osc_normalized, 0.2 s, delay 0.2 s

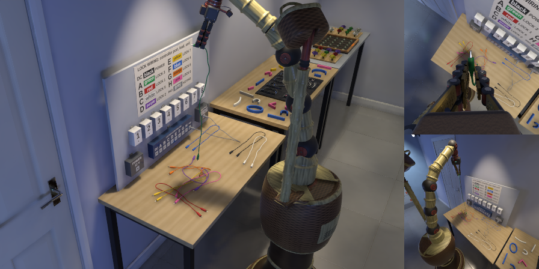R 492 254 805, 18 25 -95, 80 -60 0, 11. Base. Camera -832 1452 1453, 62 -57 -54, -67 -74 1

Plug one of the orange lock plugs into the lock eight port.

[-0.102, 0.093, -0.095, 0.004, 0.010, 0.008, 1.00, 0.000, 0.000, 0.000]
